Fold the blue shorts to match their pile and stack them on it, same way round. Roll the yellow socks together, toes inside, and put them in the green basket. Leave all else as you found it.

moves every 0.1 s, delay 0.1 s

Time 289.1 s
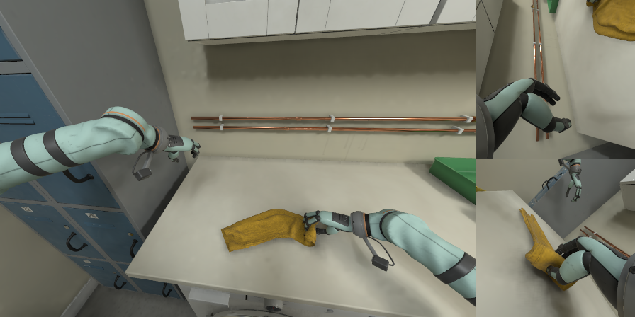C533 R552614323461589523424455547003t513535601i520549604m504552604e618590239 L457564353479582554412507454039t512487605i518435605m503435606e382539284 E515524

R498497501499500498500t504527485i497478490
R498497500m500489495
R498497500499500499500t505528484i498477489m501488495
hold
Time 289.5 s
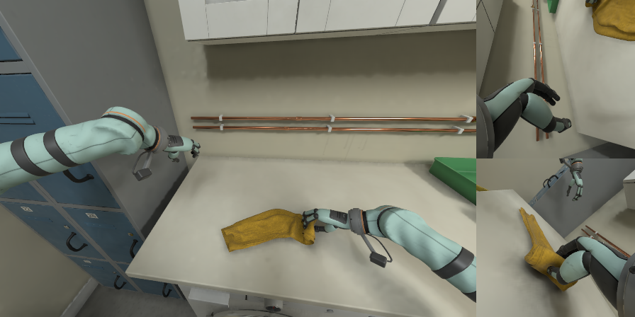C533 R551613323464590522423457548003t513535602i519549605m503552604e619588240 L457564353479582554412507454039t512487605i518435605m503435606e382539284 E515524

Rt505529483
Rm500488495
Rt505528484
Rt504527485i498478489
Rt504526486i498479490m500489495
Rt504524488i498480491
Rt504526486i498479490
R499499499499499498500t504527485m500489495
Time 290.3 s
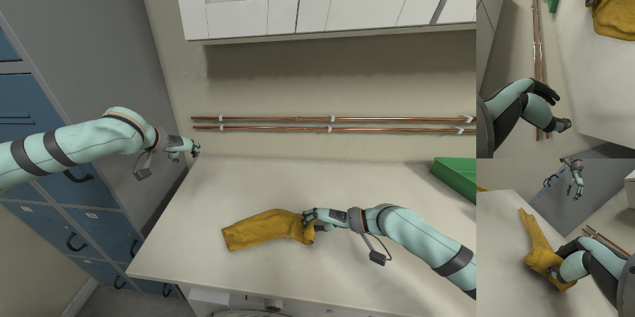C533 R551613323464591522423458548003t513534603i519548605m503551605e619588241 L457564353479582554412507454039t512487605i518435605m503435606e382539284 E515524

R499498499498499495500t504527486
R499497500497500493500t504526486
R499497500495499491500t504525487
R498497500494499489500i499480491
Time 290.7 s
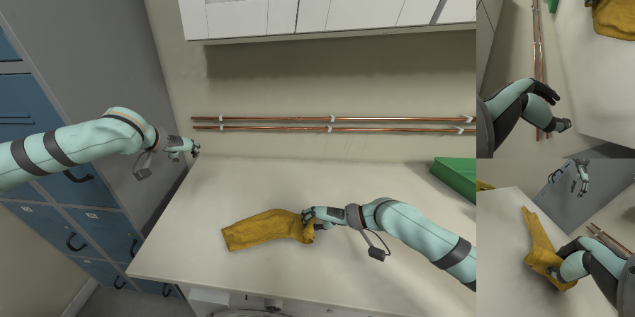C533 R551612324475596515418471549003t512534603i517549605m502550605e619583245 L457564353479581554412507454039t512487605i518435605m503435606e382539284 E515524

R497496500493499488500t504524488m502490496
R497495501492499487500i499481491
R497496501492499486500t504523489i499482492m501491496
R496497501492499486500t503522489m500491496
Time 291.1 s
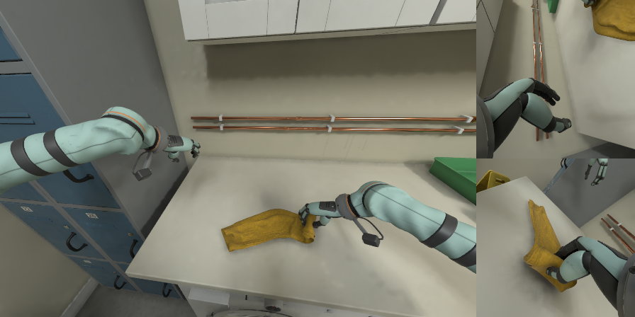C533 R550610324495600503414495550003t512533603i517548605m504550605e617574254 L457564353479581554412507454039t512487605i518435605m503435606e382539284 E515524

R496497501492499486500t503521491i499484493m500492497
R497498501492498485500t503520491
R497499501492498485500i500485494
R496499502492499486500t502519492i497486494m500493497
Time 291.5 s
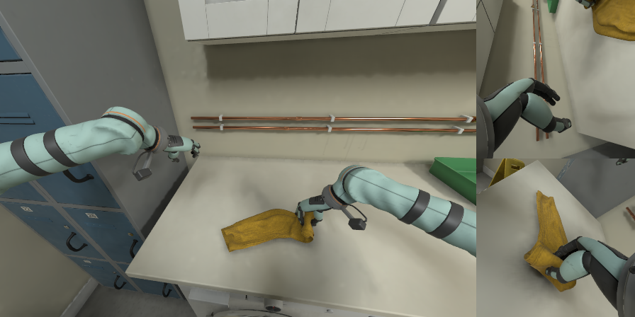C533 R549610324515599492414517547003t513532604i521547605m504549605e611565263 L457564353479581554412507454039t512487605i518435605m503435606e382539284 E515524

R495499502493499486500t501518493i496488495
R495500502493498485500t501517494i496489496m500494498
R495500502492498485500t502516494m500495498
R494500502492498485500t502515494i499490496
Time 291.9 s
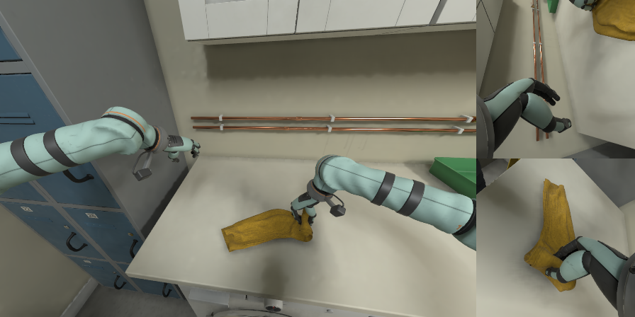C533 R548609325539590479420545541004t512532604i517547605m503549605e601558273 L457564353479581554412507454039t512487605i518435605m503435606e382539284 E515524

R495501502493498486500t502513495i500491496
R495501502493499486500t502511496i500492497m500496499
R495501502493498485500t501510497i499493498m500497499
R495502502494498485500t501511497
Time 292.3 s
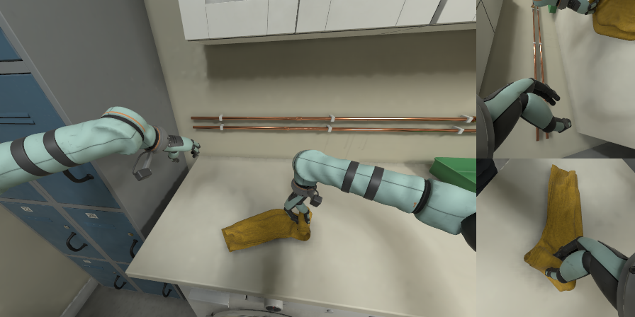C533 R546609327557578472430563534004t512531604i518547605m503549605e588553280 L457564353479581554412507454039t512487605i518435605m503435606e382539284 E515524

R494503502494498485500
R495504502494498486500t501510497i499494498
R495505502494498487500t501508498i500495498
R496504501495498488500t501506498i500496498m501498499
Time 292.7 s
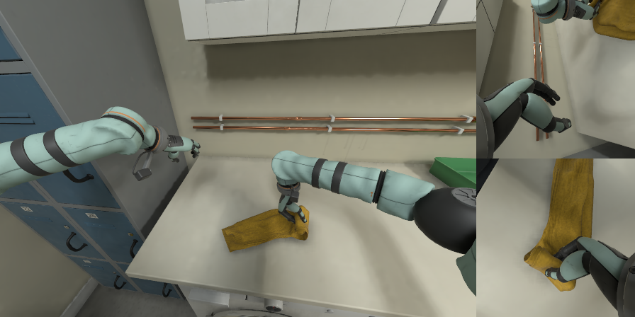C533 R544611328574558466447581523005t512531605i518547606m503548605e574552285 L457564353479582554412507454039t512487605i518435605m503435606e382539284 E515524

R497504501496498490500t501505499i500496499m501498500
R497503501497499493500t501505499i500497499m500499500
R498502500498499495500t501504499m500499500
R499501499
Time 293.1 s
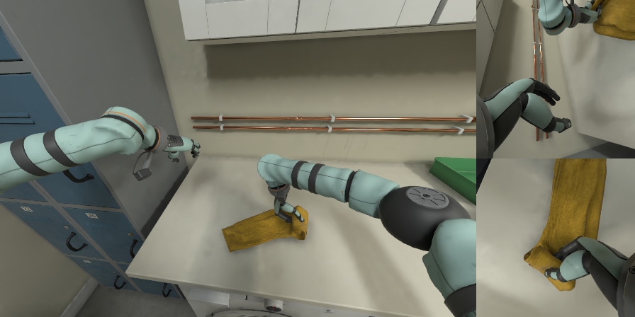C533 R543612328580549465455587519005t512530605i518547606m503549606e565553287 L457564353479582554412507454039t512487605i518435605m503435606e382539283 E515524

hold
Rt500504499
hold
Ri499498499
hold
R501500499
R502500499
hold
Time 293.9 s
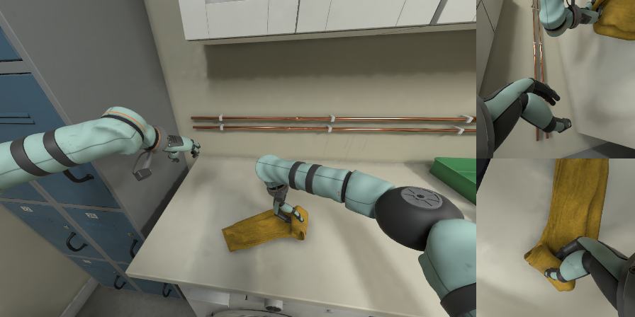C533 R544612328580549465455587519006t512530605i518547605m503549606e565553287 L457564353479582554412507454039t512487605i518435605m503435606e382539283 E515524

hold
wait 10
R500501499501500501500t500503499
R500501499502500503500t500502499i500499500m500500499
R501500498502499506500t500499499i500503500m500502500
